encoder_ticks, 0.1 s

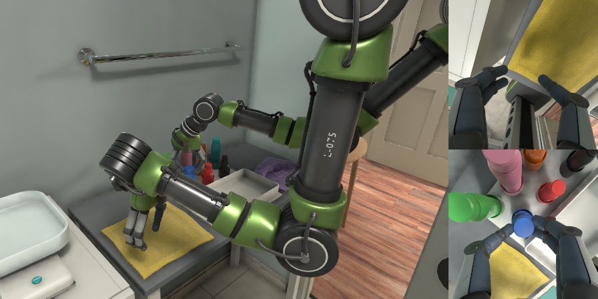R joints -37 29 70 1 -61 154, 605 139 100, 18 -19 -97, -54 -84 6, 27, tips 0 -23 145, 12 22 147, -12 21 147. L joints 38 -7 117 41 -107 97, 385 377 93, 3 5 -100, 54 -84 -3, 49, tips 0 34 145, 12 -33 146, -12 -33 146. Torso joints 609. Base. Camera -176 597 581, 72 -55 -41, -59 -81 5
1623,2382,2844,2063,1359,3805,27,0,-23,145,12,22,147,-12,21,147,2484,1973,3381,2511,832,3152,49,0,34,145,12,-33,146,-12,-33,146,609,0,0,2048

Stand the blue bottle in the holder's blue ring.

1623,2380,2822,2064,1385,3804,12,0,-14,142,12,14,145,-12,14,145,2484,1972,3382,2511,832,3152,49,0,33,146,12,-33,146,-12,-33,146,609,0,0,2048
